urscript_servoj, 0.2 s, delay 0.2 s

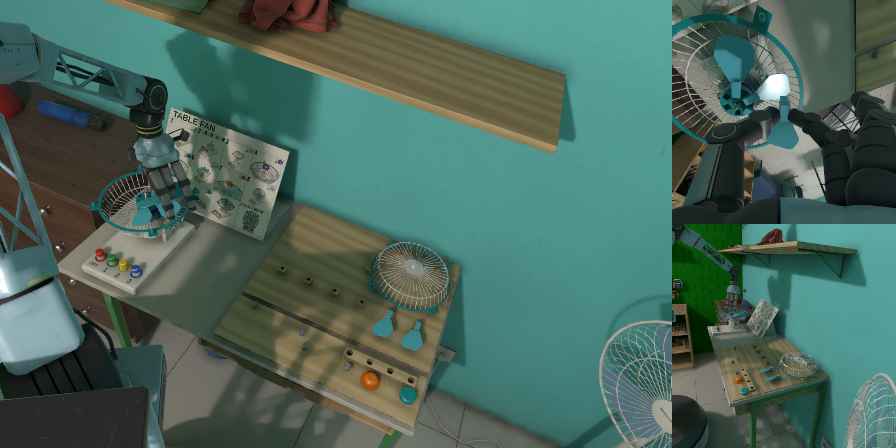R joints -30 43 -49 103 32 57 113, 678 -76 246, -13 -5 -99, -82 -55 14, 8, tips 0 -17 176, 30 95 176, 0 14 178, -30 95 176. Torso joints 568. Camera -314 -245 1151, 67 -22 -71, -18 -97 14
servoj([-0.5157, 0.7536, -0.8537, 1.8028, 0.5644, 1.0034, 1.9749])
rq_move(242)
set_thumb([0.000, -0.017, 0.176])
set_index([0.030, 0.095, 0.176])
set_middle([0.000, 0.014, 0.178])
set_ring([-0.030, 0.095, 0.176])
set_torso([0.568])

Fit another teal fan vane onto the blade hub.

servoj([-0.5715, 0.8041, -0.8317, 1.7117, 0.5991, 1.0670, 2.1246])
rq_move(255)
set_thumb([0.000, -0.002, 0.169])
set_middle([0.000, -0.009, 0.167])
set_ring([-0.030, 0.096, 0.176])
